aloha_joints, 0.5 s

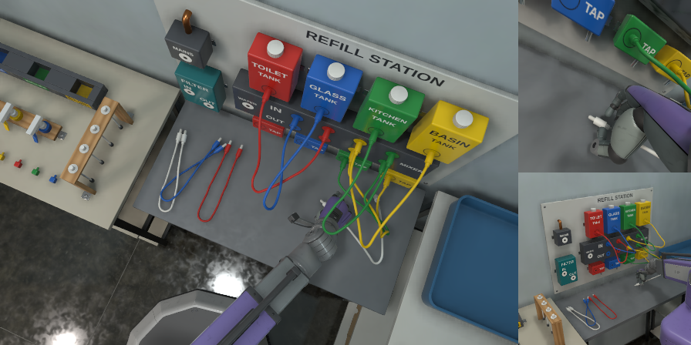R joints 33 68 95 22 -30 -19, 632 -307 768, 13 10 -99, 89 -45 7, 7, tips 18 29 104, 18 66 105, 6 36 87, -9 32 78, -18 32 70. Torso joints 667. Base. Camera 377 -174 2017, 25 6 -97, 23 -97 -1
[0.572, 1.195, 0.095, 0.381, -0.516, -0.328, 0.08, 0.018, 0.029, 0.104, 0.018, 0.066, 0.105, 0.006, 0.036, 0.087, -0.009, 0.032, 0.078, -0.018, 0.032, 0.070, 0.667, 0.000, 0.000, 0.000]

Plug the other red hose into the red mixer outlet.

[0.578, 1.166, 0.113, 0.422, -0.492, -0.374, 0.08, 0.018, 0.029, 0.104, 0.018, 0.066, 0.105, 0.006, 0.036, 0.087, -0.009, 0.031, 0.077, -0.018, 0.032, 0.071, 0.667, 0.000, 0.000, 0.000]
